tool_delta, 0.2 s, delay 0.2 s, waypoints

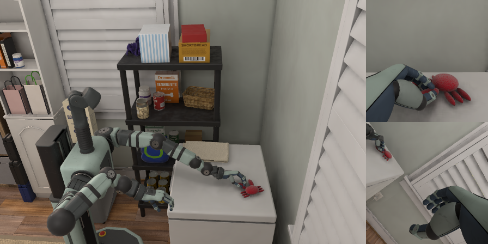R -106 941 895, 37 93 -8, 93 -37 1, 44, tips 12 11 105, 17 68 105, 4 68 105, -10 68 102. L 270 1106 1189, 56 63 -54, -82 32 -48, 6, tips 13 -35 102, 18 -49 104, 3 -58 105, -11 -55 102. Camera 1127, -2 51 86, 100 3 0

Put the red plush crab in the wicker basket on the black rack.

R500500499500501500499t500500500i500500500m500499500r500500500 L486528458500500500494t503486493i499508497m500507498r501502499
